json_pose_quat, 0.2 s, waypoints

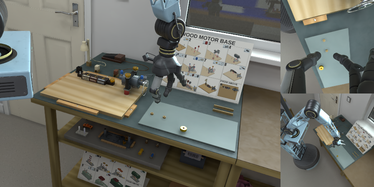R 648 71 103, 4 3 -100, 84 55 5, 37, tips 0 -32 176, 30 125 157, 0 29 178, -30 125 157. Base. Camera 206 -774 615, 33 81 -48, 94 -33 8
{"arm": {"position": [0.648, 0.071, 0.103], "rotation": [0.011, 0.476, 0.879, 0.022], "gripper": 0.037, "thumb": [0.000, -0.032, 0.176], "index": [0.030, 0.125, 0.157], "middle": [0.000, 0.029, 0.178], "ring": [-0.030, 0.125, 0.157]}, "base": [0.000, 0.000, 0.000]}

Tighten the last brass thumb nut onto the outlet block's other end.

{"arm": {"position": [0.668, 0.023, 0.093], "rotation": [0.009, 0.479, 0.878, 0.013], "thumb": [0.000, -0.031, 0.176], "index": [0.030, 0.124, 0.157], "middle": [0.000, 0.029, 0.177], "ring": [-0.030, 0.124, 0.157]}}
